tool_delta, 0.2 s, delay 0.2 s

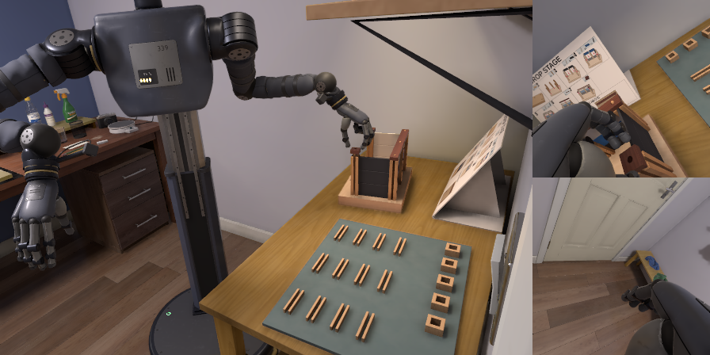R -467 412 640, 0 100 0, 12 0 -99, 96, tips 15 -12 123, 21 106 124, 4 106 125, -13 107 122, -28 104 102. L 258 440 1160, 0 100 -1, -90 1 43, 35, tips 15 -22 125, 24 -71 126, 6 -72 126, -10 -40 66, -21 -39 59. Base. Camera 664, -4 42 91, 100 9 0

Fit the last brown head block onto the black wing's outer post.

R500500500 L501501497500499500496t500495500i500504500m500505500r500500500l500500500
